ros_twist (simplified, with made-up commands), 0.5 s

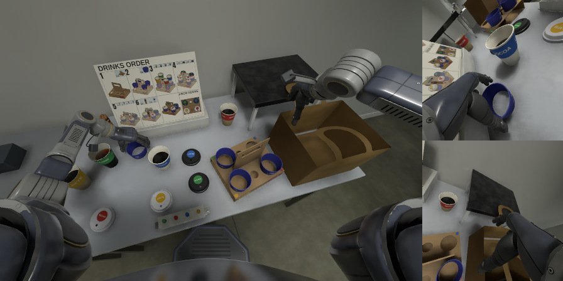R 501 -279 322, -1 0 -100, 98 -20 -1, 96, tips 15 -12 123, 23 106 124, 6 106 126, -10 40 66, -21 39 59. L 513 366 50, 0 0 -100, -25 97 0, 96, tips 15 12 123, 23 -106 124, 6 -106 125, -10 -40 66, -21 -39 60. Base. Head 0 56. Camera 105 0 721, 56 0 -83, 0 -100 0

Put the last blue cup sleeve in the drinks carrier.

right_twist: {linear: {x: 0.000, y: 0.000, z: 0.000}, angular: {x: 0.00, y: 0.00, z: 0.00}}
right_gripper: {position: 0.096}
right_thumb: {thumb_x: 0.000, thumb_y: 0.000, thumb_z: 0.000}
right_index: {index_x: 0.000, index_y: 0.000, index_z: 0.000}
right_middle: {middle_x: 0.000, middle_y: 0.000, middle_z: 0.000}
right_ring: {ring_x: 0.000, ring_y: 0.000, ring_z: 0.000}
right_little: {little_x: 0.000, little_y: 0.000, little_z: 0.000}
left_twist: {linear: {x: 0.000, y: 0.000, z: -0.009}, angular: {x: 0.00, y: 0.00, z: 0.00}}
left_gripper: {position: 0.093}
left_thumb: {thumb_x: 0.000, thumb_y: -0.018, thumb_z: 0.004}
left_index: {index_x: 0.000, index_y: 0.016, index_z: 0.004}
left_middle: {middle_x: 0.000, middle_y: 0.008, middle_z: 0.000}
left_ring: {ring_x: 0.000, ring_y: 0.000, ring_z: 0.000}
left_little: {little_x: 0.000, little_y: 0.000, little_z: 0.000}
cmd_vel: {linear: {x: 0.000, y: 0.000}, angular: {z: 0.000}}
head: {pan: 0.00, tilt: 0.00}
